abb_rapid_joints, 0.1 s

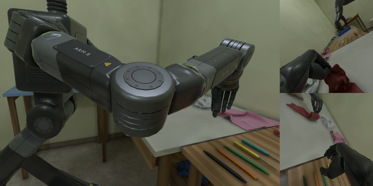R joints 69 40 -54 81 84 -72 -26, 569 -180 942, 0 0 -100, 53 85 0, 37, tips 15 21 124, 21 73 125, 4 73 125, -12 73 122, -28 75 109. L joints 47 52 -47 82 120 -41 -64, 572 218 896, 30 -44 -84, -47 70 -54, 0, tips 14 -40 124, 22 -49 125, 5 -44 123, -12 -47 122, -28 -49 110. Torso joints 281. Base. Camera 235 -663 1139, 13 96 -26, 99 -12 4
T_ROB_R: MoveAbsJ [68.7,39.7,-54.1,81.3,83.8,-72.2,-25.6], vmax, fine, tool0;
T_ROB_R: g_MoveTo 37.0;
T_ROB_R: Set_thumb [15.3,20.8,124.1];
T_ROB_R: Set_index [21.0,72.9,124.9];
T_ROB_R: Set_middle [4.0,72.6,124.8];
T_ROB_R: Set_ring [-12.3,72.8,121.6];
T_ROB_R: Set_little [-27.5,75.1,109.0];
T_ROB_L: MoveAbsJ [46.9,51.6,-46.8,82.0,120.3,-40.7,-64.2], vmax, fine, tool0;
T_ROB_L: g_MoveTo 0.0;
T_ROB_L: Set_thumb [14.0,-40.1,124.2];
T_ROB_L: Set_index [22.3,-49.3,125.4];
T_ROB_L: Set_middle [4.7,-43.8,123.1];
T_ROB_L: Set_ring [-12.1,-47.1,122.1];
T_ROB_L: Set_little [-28.1,-48.9,109.6];
Set_torso [280.7];
Set_base [0.0,0.0,0.0];

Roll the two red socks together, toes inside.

T_ROB_R: MoveAbsJ [68.8,39.7,-54.1,81.3,83.8,-72.2,-25.6], vmax, fine, tool0;
T_ROB_R: g_MoveTo 37.1;
T_ROB_R: Set_thumb [15.3,20.9,124.1];
T_ROB_R: Set_index [21.0,73.0,124.9];
T_ROB_R: Set_middle [4.4,71.8,124.6];
T_ROB_R: Set_ring [-12.0,72.3,121.2];
T_ROB_R: Set_little [-27.3,75.5,109.4];
T_ROB_L: MoveAbsJ [39.3,51.8,-39.7,82.4,128.8,-39.5,-73.6], vmax, fine, tool0;
T_ROB_L: g_MoveTo 0.2;
T_ROB_L: Set_thumb [19.6,-71.9,108.4];
T_ROB_L: Set_index [18.3,-29.7,116.1];
T_ROB_L: Set_middle [5.0,-38.7,120.0];
T_ROB_L: Set_ring [-12.0,-47.9,122.0];
T_ROB_L: Set_little [-28.0,-48.8,109.6];
Set_base [-0.2,0.1,0.0];
